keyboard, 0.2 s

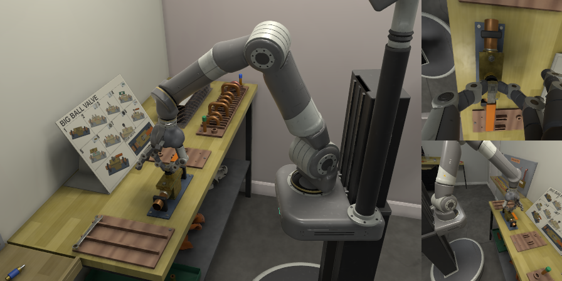R -183 816 1176, -8 100 3, -95 -9 29, 11, tips 0 -17 173, 30 100 174, 0 17 176, -30 99 175. Base. Camera 932, -2 52 85, 100 4 0

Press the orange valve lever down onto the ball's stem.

> d1 r14 x10 index 0 -2 0
